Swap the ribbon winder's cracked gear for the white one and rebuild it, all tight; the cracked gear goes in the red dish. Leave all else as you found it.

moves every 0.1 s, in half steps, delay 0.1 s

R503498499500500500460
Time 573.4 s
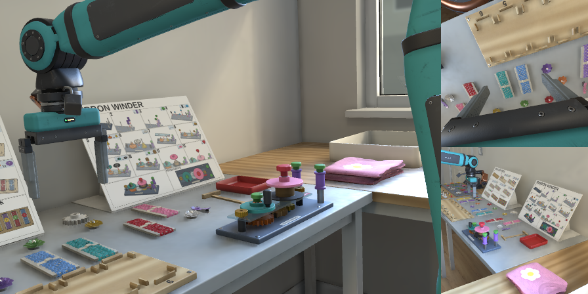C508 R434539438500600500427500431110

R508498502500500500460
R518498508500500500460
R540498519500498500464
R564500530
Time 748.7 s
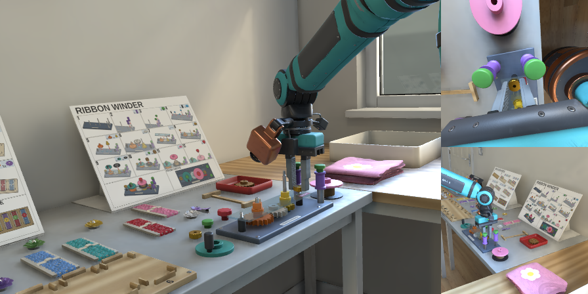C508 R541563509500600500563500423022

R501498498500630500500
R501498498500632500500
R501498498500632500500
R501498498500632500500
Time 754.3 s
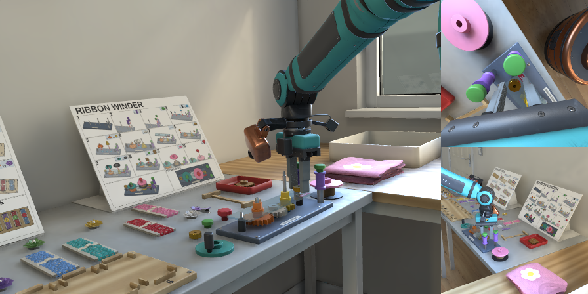C508 R541563509500600500550500413035

R499498497500378500500
R501498498498402499500
R501496498498434499500
R501498498500466500500
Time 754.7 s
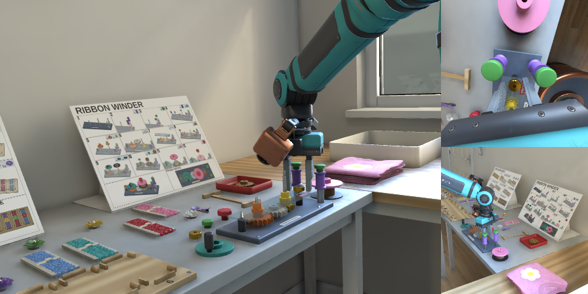C508 R541563509500600500597500476035

R501498498500488500465
hold
hold
hold
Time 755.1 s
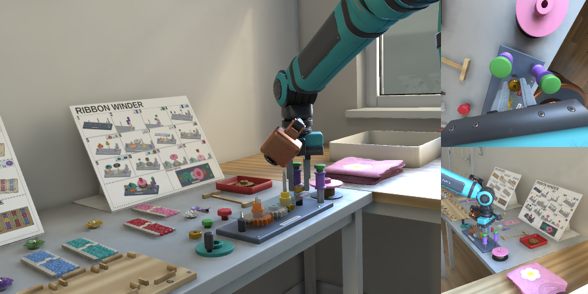C508 R541563509500600500599500485023

hold
hold
R499496497500544500500
R499496497500590500500
R499496497500624500500
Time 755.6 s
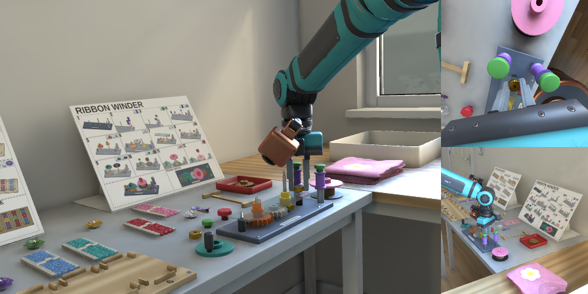C508 R541563509500600500593500463022

R501496498502630501500
R501496498502630501500
R501496498502630501500
R501496498500632500500
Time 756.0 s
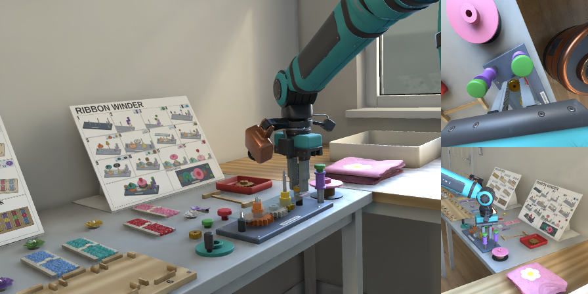C508 R541563509500600500538500407022

R499496497500632500500
R499496497500632500500
R499496497500632500500
R499496497500632500500
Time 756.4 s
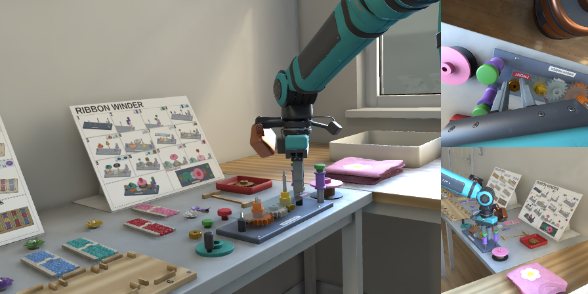C508 R541563509500600500458500409022

R501496498500632500500
R501496498500630500500
R501496498500630500500
R501496498500632500500
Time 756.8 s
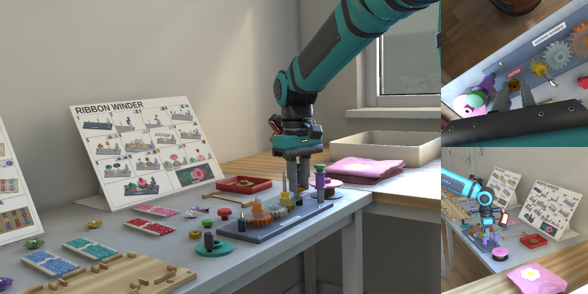C508 R541563509500600500409500458022

R501496498500632500500
R501496498500632500500
R501496498500632500500
R501496498500632500500
